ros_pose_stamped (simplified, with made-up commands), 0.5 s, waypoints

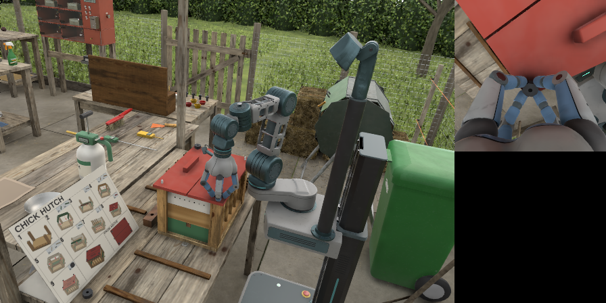R 323 276 261, 0 0 -100, -96 -26 0, 24, tips 0 -22 156, 22 0 156, 0 21 156, -21 0 156. Base. Camera 6 1245 950, 26 -85 -45, -94 -33 8
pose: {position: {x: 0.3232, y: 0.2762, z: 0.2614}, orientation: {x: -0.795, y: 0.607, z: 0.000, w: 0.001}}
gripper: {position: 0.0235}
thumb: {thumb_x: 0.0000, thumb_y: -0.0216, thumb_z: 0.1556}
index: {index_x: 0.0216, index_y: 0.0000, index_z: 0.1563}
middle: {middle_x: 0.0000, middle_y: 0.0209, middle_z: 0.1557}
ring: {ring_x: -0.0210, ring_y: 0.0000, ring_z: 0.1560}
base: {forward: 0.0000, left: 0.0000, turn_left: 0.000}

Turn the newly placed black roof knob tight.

pose: {position: {x: 0.3233, y: 0.2764, z: 0.2592}, orientation: {x: -0.581, y: 0.814, z: -0.002, w: -0.001}}
gripper: {position: 0.0088}
thumb: {thumb_x: 0.0000, thumb_y: 0.0002, thumb_z: 0.1438}
index: {index_x: -0.0133, index_y: 0.0000, index_z: 0.1333}
middle: {middle_x: 0.0000, middle_y: -0.0120, middle_z: 0.1338}
ring: {ring_x: 0.0128, ring_y: 0.0000, ring_z: 0.1341}
